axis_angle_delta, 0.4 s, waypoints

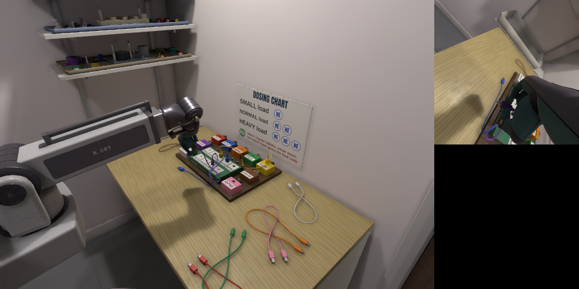R 564 -38 188, 16 -24 -96, 17 96 -21, 0, tips 16 37 104, 19 57 102, 7 33 70, -8 29 64, -17 31 57. Base. Camera 76 -697 693, 60 63 -49, 71 -70 -3

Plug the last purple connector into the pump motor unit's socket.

position: 5.3 4.8 5.0; rotation: -0.40 -0.39 -0.83 13.4; gripper: 0.0; thumb: 0.7 3.1 -3.0; index: 0.7 -2.5 -2.4; middle: 0.0 0.0 0.0; ring: 0.0 0.0 -0.1; little: 0.1 -0.1 0.1
base: 0.0 0.0 0.0
